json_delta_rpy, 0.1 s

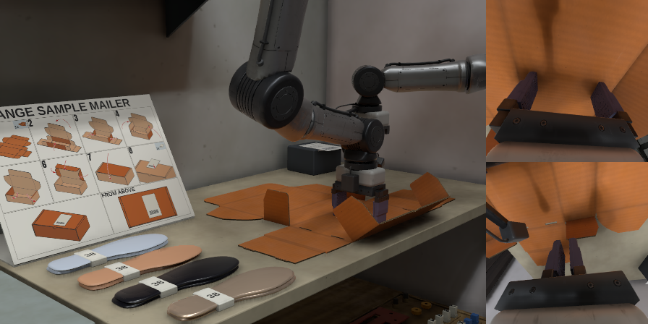R 346 -157 917, 0 0 -100, 97 24 0, 12. L 233 -40 815, 0 0 -100, -97 -24 0, 92. Base. Camera -760 857 1193, 84 -51 -20, -52 -85 -1

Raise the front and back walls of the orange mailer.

{"right": {"position": {"x": 17.5, "y": 3.8, "z": -5.7}}, "left": {"grip": 0.98}}
